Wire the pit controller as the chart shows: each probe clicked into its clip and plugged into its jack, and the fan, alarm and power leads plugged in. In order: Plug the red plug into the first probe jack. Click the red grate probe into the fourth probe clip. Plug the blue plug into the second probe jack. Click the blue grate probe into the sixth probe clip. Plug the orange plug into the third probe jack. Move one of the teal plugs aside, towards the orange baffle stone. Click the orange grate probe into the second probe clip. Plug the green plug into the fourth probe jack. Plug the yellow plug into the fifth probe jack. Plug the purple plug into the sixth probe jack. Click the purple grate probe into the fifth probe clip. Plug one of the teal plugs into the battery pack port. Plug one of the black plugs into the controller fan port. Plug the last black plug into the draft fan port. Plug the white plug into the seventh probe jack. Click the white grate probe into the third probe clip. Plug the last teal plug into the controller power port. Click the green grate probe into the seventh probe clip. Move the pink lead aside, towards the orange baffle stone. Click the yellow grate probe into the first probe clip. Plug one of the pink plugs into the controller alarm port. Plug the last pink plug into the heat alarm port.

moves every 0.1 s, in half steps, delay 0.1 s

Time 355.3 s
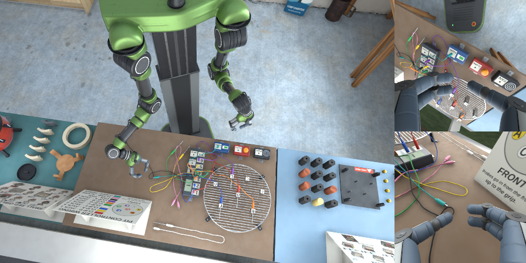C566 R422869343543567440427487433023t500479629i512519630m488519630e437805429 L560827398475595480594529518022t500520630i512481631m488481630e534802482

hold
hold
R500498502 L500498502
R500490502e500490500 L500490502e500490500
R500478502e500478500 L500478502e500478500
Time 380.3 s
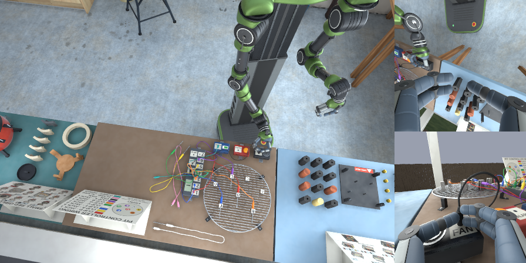C566 R600871378459501409409496540002t500490627i512508631m488510631e563801464 L683822417472595484596529503022t500520630i512481631m488481630e669798503

Rt500495500i500504500m500504500
Rt500492501i500510500m500508500
Ri500510500
Rt500495502i500507500
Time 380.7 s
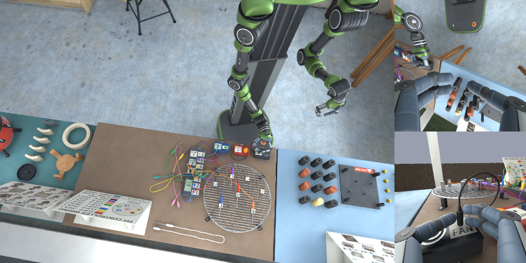C566 R600871378459501409409495540014t500484628i512515631m488516631e563801465 L683822416472595484596529503022t500520630i512481631m488481630e669798503

hold
R505496514 L503488495501508494500
R514492535 L509466482502526484500
R522470551 L516434461504546470500
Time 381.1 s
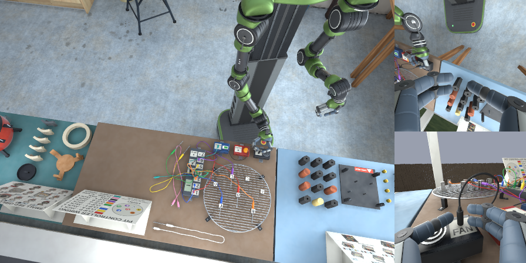C566 R600871379459501409409495541022t500480629i512520631m488519631e563801465 L683822416473595485596527501022t500520630i512481631m488481630e669798503

R526434558 L522400440507564456500
R522394545497506497500 L520378421509572449500
R512366519492514492500 L516370405513572448500
R499352489492522482500 L506378388516566453500
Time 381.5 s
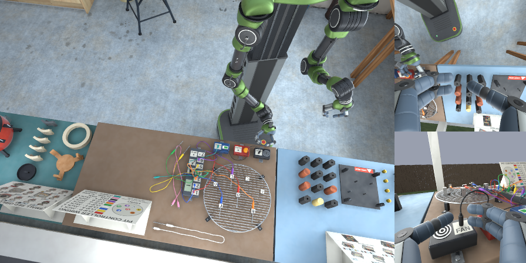C566 R604860387458501409409497542022t500480629i512520631m488519631e554800468 L687806406492600495595506468022t500520630i512481631m488481630e672800487

R486352467495528470500 L497394373523558458500
R472362449503530455500 L488418363529550468500
R461382436511530441500 L482442361533542475500
R452402424515524427500 L480464377531532483500
